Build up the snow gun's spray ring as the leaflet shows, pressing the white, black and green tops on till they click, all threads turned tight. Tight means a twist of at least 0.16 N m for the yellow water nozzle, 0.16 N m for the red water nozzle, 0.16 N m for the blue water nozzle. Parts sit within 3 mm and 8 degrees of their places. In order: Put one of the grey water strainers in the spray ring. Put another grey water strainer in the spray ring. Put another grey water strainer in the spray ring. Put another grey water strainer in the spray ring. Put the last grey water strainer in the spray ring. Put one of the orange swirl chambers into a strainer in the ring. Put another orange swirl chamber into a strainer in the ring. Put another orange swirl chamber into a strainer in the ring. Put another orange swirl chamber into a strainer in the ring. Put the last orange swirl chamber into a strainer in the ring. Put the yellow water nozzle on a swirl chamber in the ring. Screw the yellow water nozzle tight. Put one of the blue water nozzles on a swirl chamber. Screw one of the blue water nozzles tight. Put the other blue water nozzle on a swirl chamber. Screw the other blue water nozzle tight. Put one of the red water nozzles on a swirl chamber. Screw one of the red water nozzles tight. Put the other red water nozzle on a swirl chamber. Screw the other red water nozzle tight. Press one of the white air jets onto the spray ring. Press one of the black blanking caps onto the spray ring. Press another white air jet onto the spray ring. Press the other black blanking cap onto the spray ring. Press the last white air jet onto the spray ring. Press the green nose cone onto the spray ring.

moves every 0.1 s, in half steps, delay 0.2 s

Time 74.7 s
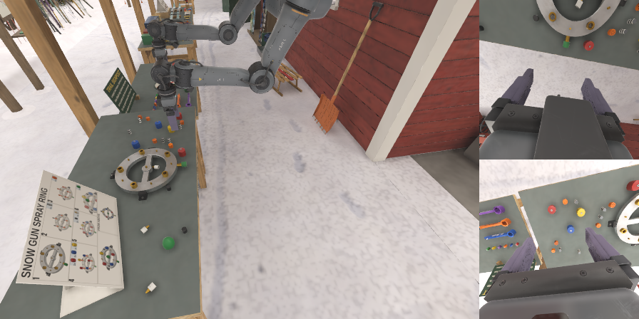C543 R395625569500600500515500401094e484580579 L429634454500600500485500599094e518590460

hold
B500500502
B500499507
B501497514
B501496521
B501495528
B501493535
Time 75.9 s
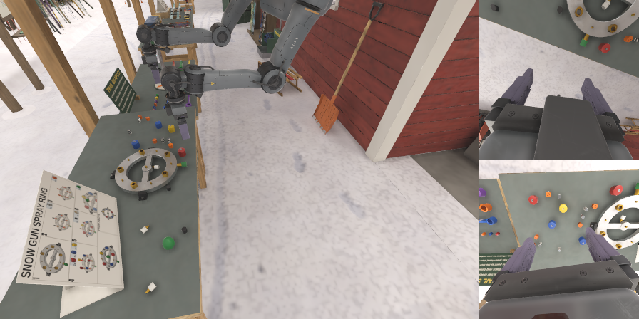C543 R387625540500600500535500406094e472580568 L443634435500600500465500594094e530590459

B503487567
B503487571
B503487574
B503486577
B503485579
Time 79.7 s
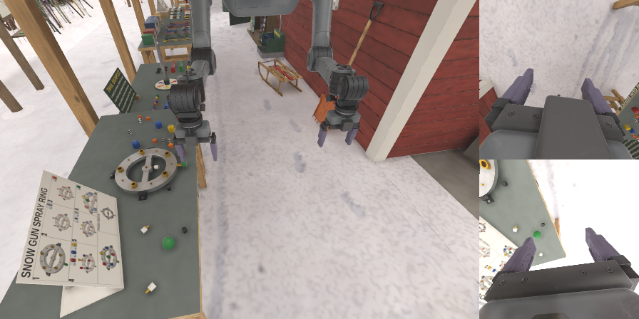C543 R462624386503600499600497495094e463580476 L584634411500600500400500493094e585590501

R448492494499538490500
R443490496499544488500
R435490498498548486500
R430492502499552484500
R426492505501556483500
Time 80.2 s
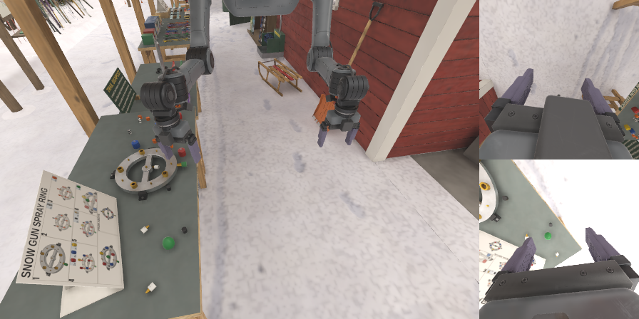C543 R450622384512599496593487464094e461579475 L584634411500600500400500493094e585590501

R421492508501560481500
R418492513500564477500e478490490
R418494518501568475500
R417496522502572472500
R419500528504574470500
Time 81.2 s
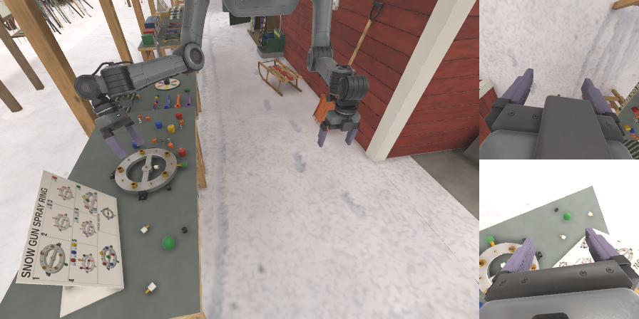C543 R406620394536586465481470407094e450574471 L584634411500600500400500493094e585590501

R357524646517624472500
R346520685517628478500e481536549
R343508719516626489500e480536554
R341486734517604516500e473520537
R362466692526552540500e466494506
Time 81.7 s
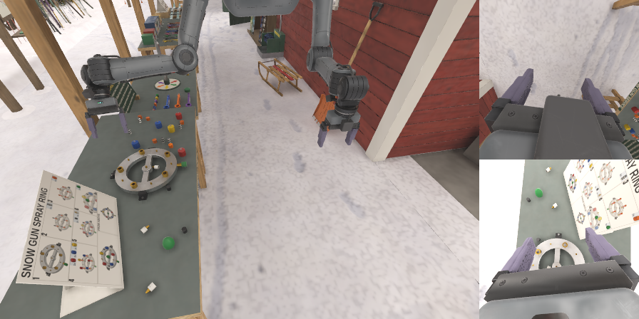C543 R372625427510583445403496476094e444579478 L584634411500600500400500493094e585590501

R400462623536502544500e468474482
R425466580541478540500e471466471
R440470565543470533500e472464469
R450472565546466528500e473462470
R456472569548466521500e473460472
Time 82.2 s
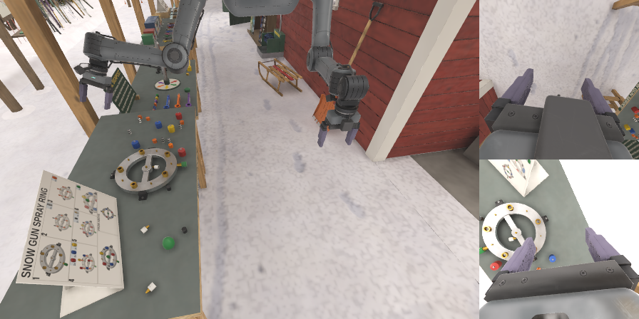C543 R339618471465587467406467512094e436576479 L584634411500600500400500493094e585590501

R465476573548468515500e474460474
R476480574548468509500e474460474
R484484573547468503500e474460476
R493486575547470497500e474458481
R501488575547470490500e476458482
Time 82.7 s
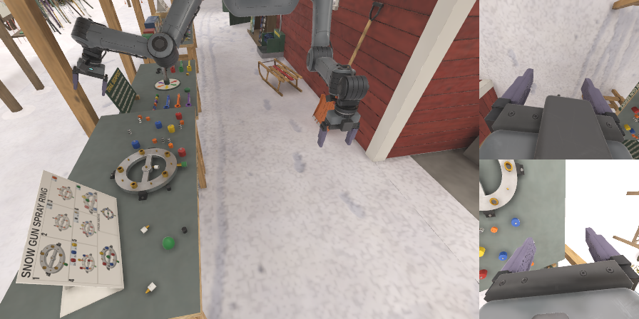C543 R329612491455589493417455467094e428566471 L584634411500600500400500493094e585590501

R511492572544468485500e475458484
R518494570540466480500e475458486
R525498566538466474500e474456489
R529498562535468469500e471454492
R527492563530472466500e460442497
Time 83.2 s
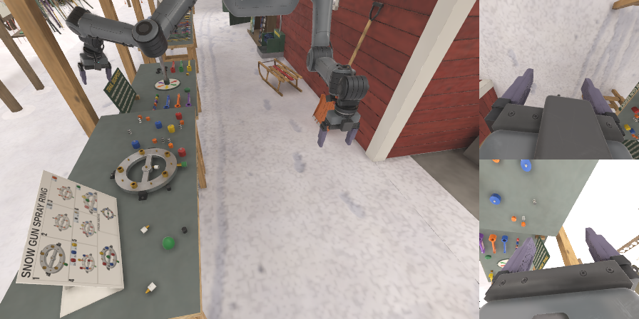C543 R331610513464591519433489427094e419552466 L584634411500600500400500493094e585590501

R509482560517488472500e442422507
R481474549500514485500e428412523
R458472543488534501500e424416539
R453476545482544509500e431426549
R458482548481546512500e437436556
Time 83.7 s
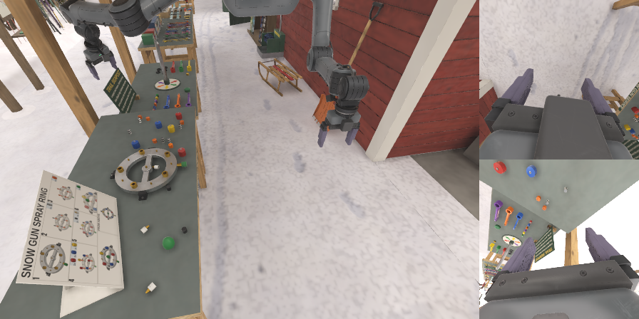C543 R333606528482593531442515420094e407536468 L584634411500600500400500493094e585590501

R465490550482546509500e446440559
R471498550481546508500e449450567
R478506552483544507500e456462569
R487514554485542504500e462468569
R492520550486540502500e468478570
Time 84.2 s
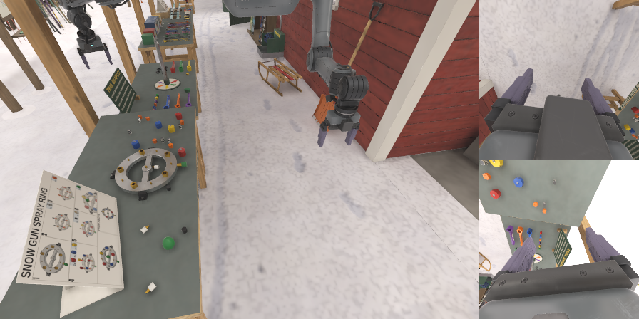C543 R321602543486597520411496456094e388517488 L584634411500600500400500493094e585590501

R498524549486540502500e469486565
R503528545488538501500e479488562
R507532544487536500500e482496566
R509534539489532499500e484498559
R513536536491530498500
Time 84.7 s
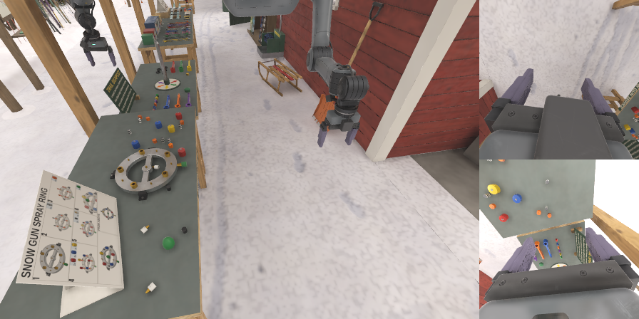C543 R320608555490599513401491490094e381513503 L584634411500600500400500493094e585590501

R515536529491528496500
R517534528491526496500
R515534523493524498500
R516532518495522497500
R517530514494518495500
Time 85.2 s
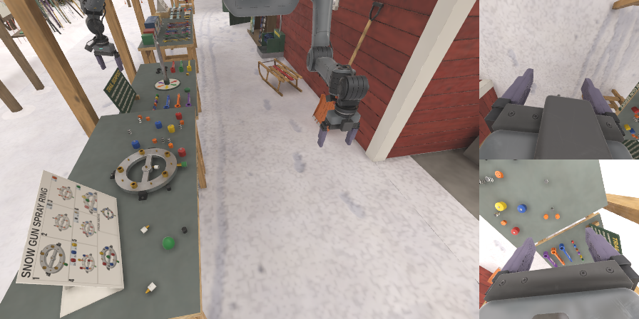C543 R324618564495600505402495519094e378514519 L584634411500600500400500493094e585590501

R515526514495514497500
R512522511498512499500
R510518507497510497500
R507512504498508499500
R505508503498506501500
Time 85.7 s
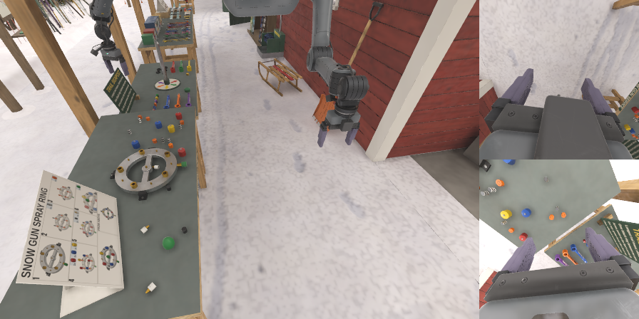C543 R328626569499600501407498536094e377517527 L584634411500600500400500493094e585590501

R502504499
hold
hold
hold
R500504500 L500504500
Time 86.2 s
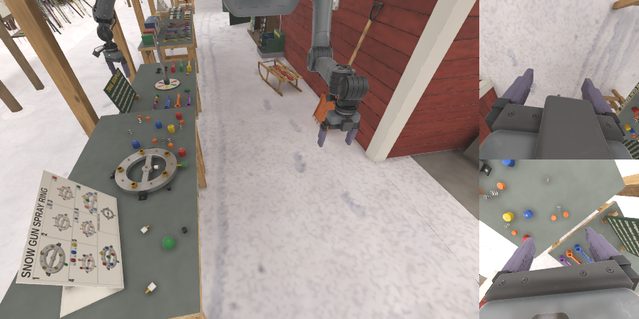C543 R329628569500600500408500540094e377518529 L584634411500600500400500493094e585590501

R500512500e501512502 L500512500e500512500
R500522500e501524502 L500522500e500524500
R500530500e500532500 L500530500e500534500
R500536500e500538500 L500536500e500538500
R500544500e501542502 L500544500e500542500
R500552500e500546506 L500552500e501542502
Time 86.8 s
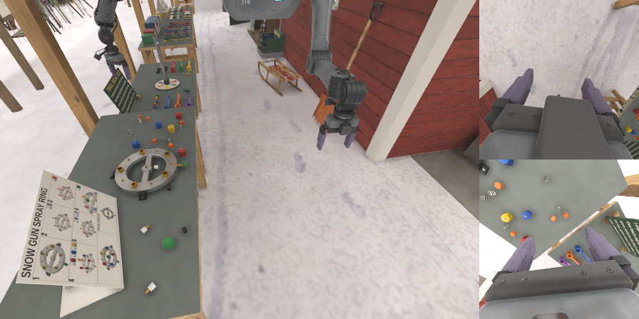C543 R329633569500600500408500540094e377522529 L584639411500600500400500493094e585594501

R500550500e500544506 L500550500e500542500
R501542502e501542502 L500542500e500540500
R501540502e500540500 L500540500e500540500
R500538500e500540500 L500538500e500540500
R500538500e500540500 L500538500e500540500
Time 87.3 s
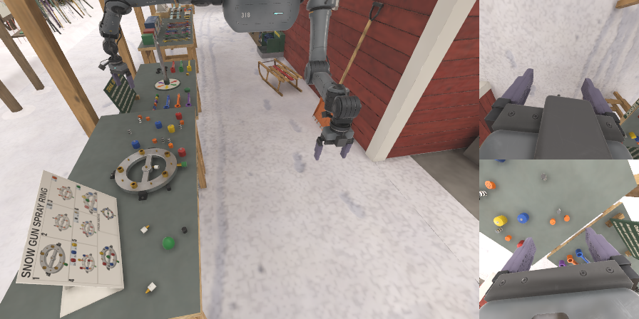C543 R329646570500600500408500540094e377534530 L584652411500600500400500493094e585606501

R500538500e500540500 L500536500e500540500
R500540500e500540500 L500540500e500540500
R500540500e500540500 L500540500e500540500
R500540500e500540500 L500540500e500540500
R500538500e500540500 L500538500e500540500
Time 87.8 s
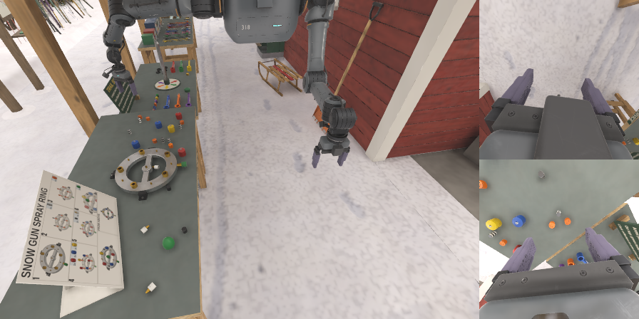C543 R329657569500600500408500540094e377545530 L584663411500600500400500493094e585617502

R500540500e500540500 L500540500e500540500
R500540500e500540500 L500540500e500540500
R500540500e500540500 L500540500e500540500
R500538500e500540500 L500538500e500540500
R500538500e500540500 L500538500e500540500
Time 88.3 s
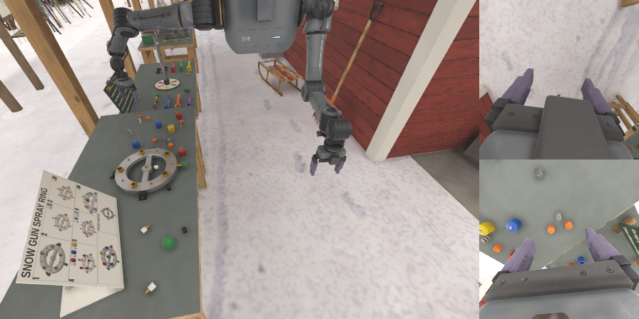C543 R329668569500600500408500540094e377556530 L584674411500600500400500493094e585628502

R500540500e500540500 L500540500e500540500
R502540499e500540500 L500540500e500540500
R502540499e500540500 L500540500e500540500
R500540500e500540500 L500540500e500540500
R498540499e500540500 L500540500e500540500
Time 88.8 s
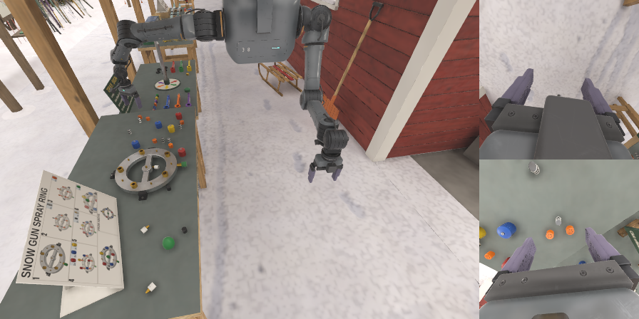C543 R329679570500600500408500540094e377568530 L584685411500600500400500493094e585639502

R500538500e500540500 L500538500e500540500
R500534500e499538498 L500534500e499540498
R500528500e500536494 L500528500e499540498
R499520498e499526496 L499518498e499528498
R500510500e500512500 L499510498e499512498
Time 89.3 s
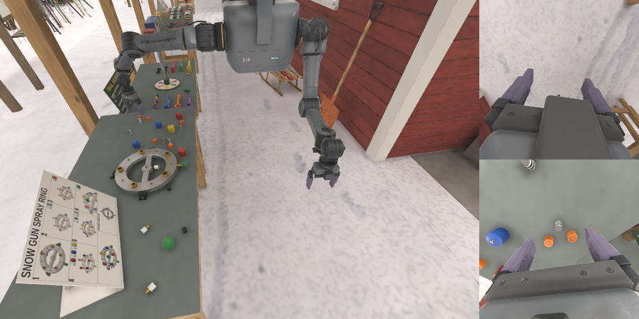C543 R329690570500600500408500540094e377579529 L584696411500600500400500493094e585651502

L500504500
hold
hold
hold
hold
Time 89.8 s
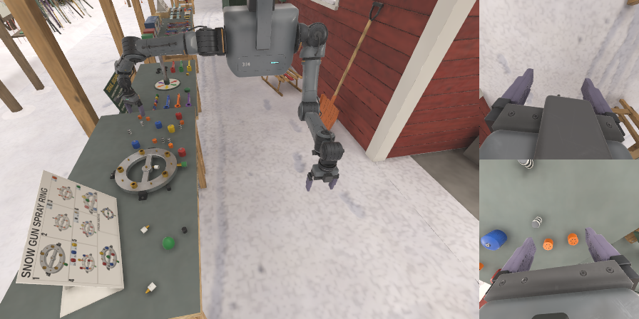C543 R329692569499600500408500540094e377582529 L584698411500600500400500493094e585654501

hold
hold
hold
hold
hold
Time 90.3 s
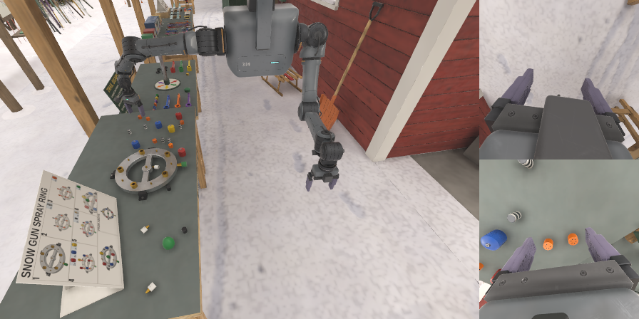C543 R329692569500600500408500540094e377582529 L584698411500600500400500493094e585654501

hold
R513502482499500498460
R527504465499500498460
R535506450500500500460
R541506446
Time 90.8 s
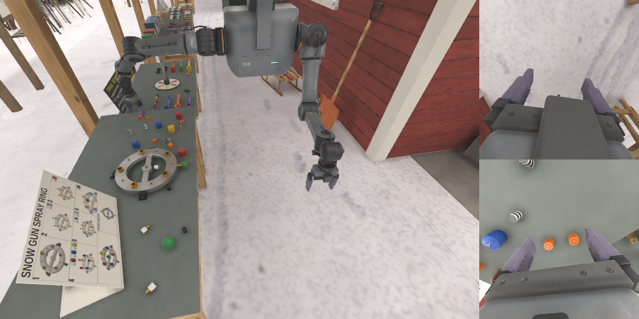C543 R330692568500600500408500540094e377581527 L584699412500600500400500493094e585654501

R537506454
R528504467501500498460
R513502482501500498470
hold
hold
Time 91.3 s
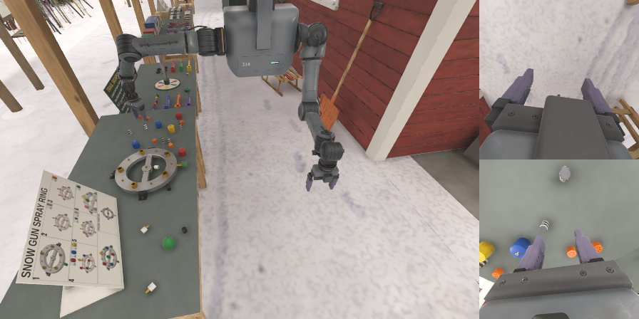C543 R340694555501600500408500540042e379576513 L584698411500600500400500493094e585654501

R501500502
R502500499
R509500489
R517500480
R520500475
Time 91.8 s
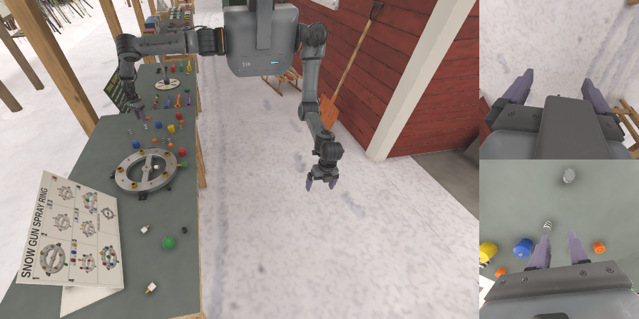C543 R340694555501600500408501540034e379575512 L584699411500600500400500493094e585654501

R517500480
R512500490
R503500497
hold
hold
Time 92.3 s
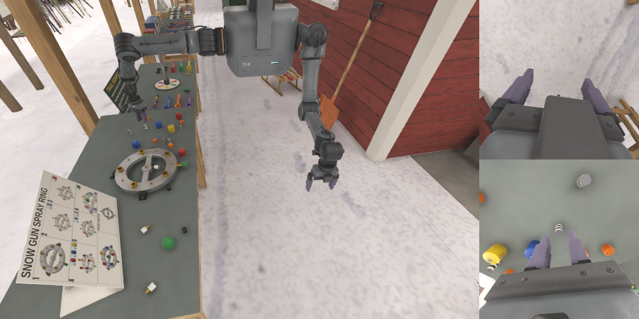C543 R345694550501600500408501540034e380574508 L584698411500600500400500493094e585654501

R500512500
R500522500
R500528500
R500530500
R499528498
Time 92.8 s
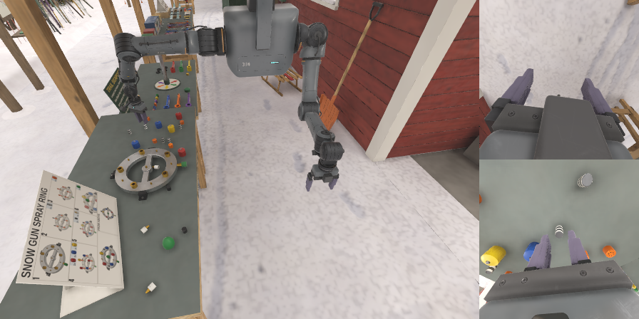C543 R344696550501600500408501540034e379574509 L584699411500600500400500493094e585654501

R499520498
R500510500
hold
hold
R500500500499500502478
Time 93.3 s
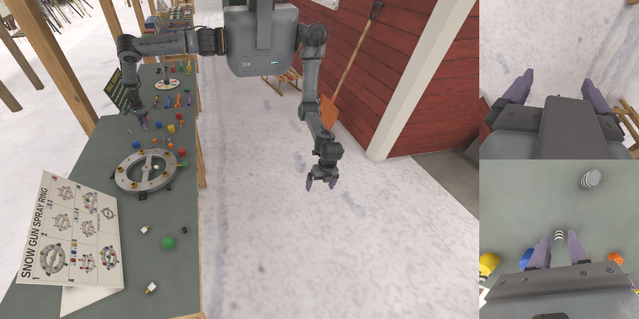C543 R344702550501600500408501540034e379577513 L584699411500600500400500493094e585654501

hold
R500500500500500500500
hold
hold
hold
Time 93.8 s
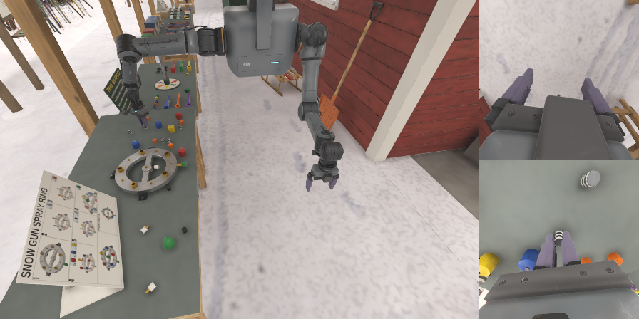C543 R344702550500600500408500540015e379577513 L584699411500600500400500493094e585654501

R500496500
R502476491
R501458475
R500454444
R500458415
R501466398
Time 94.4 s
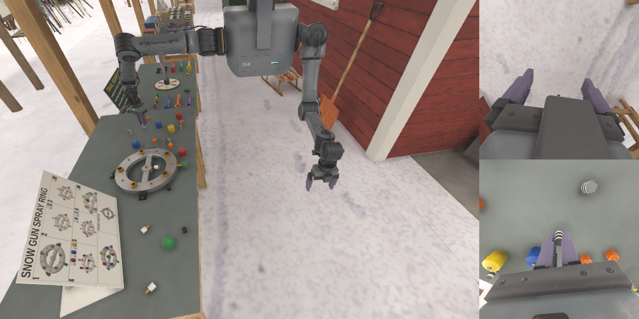C543 R344696546500600500408500540015e380574508 L584699411500600500400500493094e585654501

R502476393
R502482391
R501484389
R501488389
R501490389
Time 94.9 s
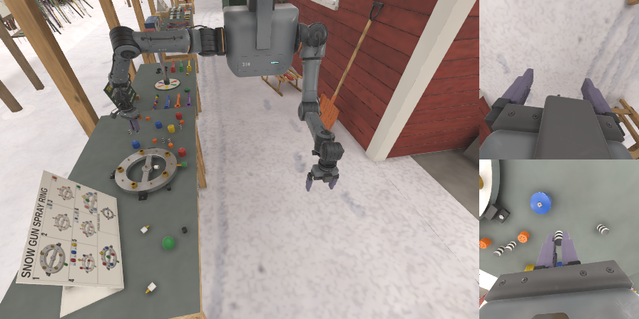C543 R345688517500600500408500540015e387565490 L584699411500600500400500493094e585654501

R501492389
R501492389e523484472
R502494391
R501494389
R501496389
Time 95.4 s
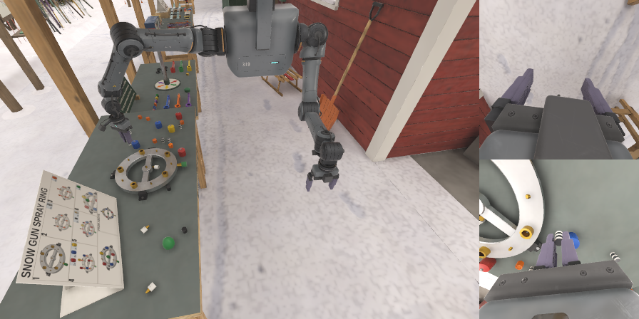C543 R345686487500600500408500540015e395559480 L584699411500600500400500493094e585654501

R502500391
R501504398
R500508406
R501514431e511534480
R500520458e510536483
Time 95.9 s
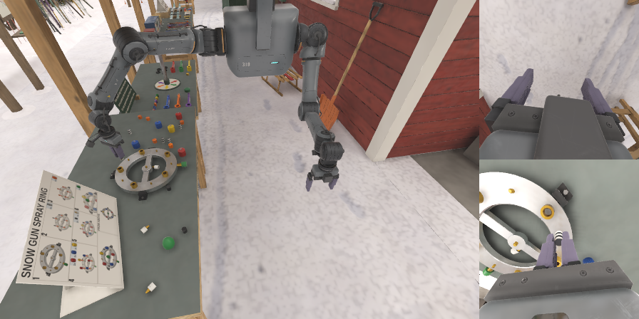C543 R346686457500600500408500540015e400562473 L584698411500600500400500493094e585654501

R501516481e505524490
hold
hold
hold
R498502499
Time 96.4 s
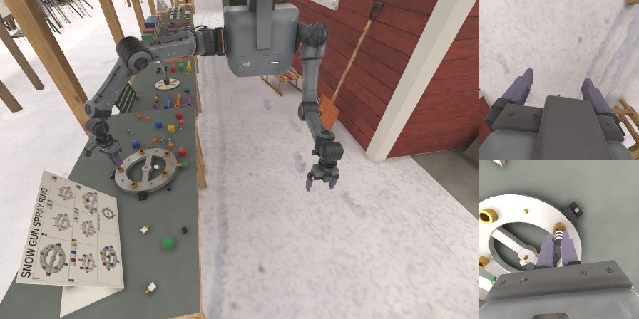C543 R346689449500600500408500540015e402569469 L584699411500600500400500493094e585654501

R495506497
R496512499e503518495
R498516501e503524495
R501518498e503522495
R500520500e501522496
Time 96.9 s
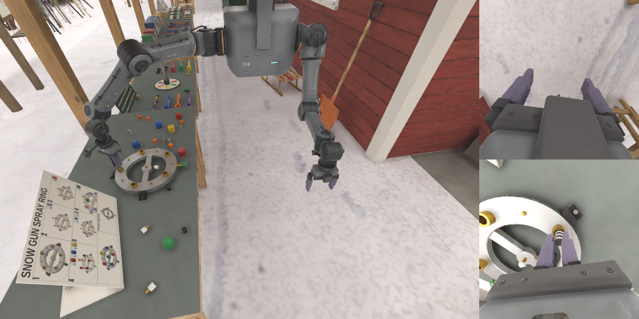C543 R345691448500600500408500540015e402571469 L583699411500600500400500493094e585654501

R500516500e503520495
R500510500e503516497
R500506500e499508498
hold
hold
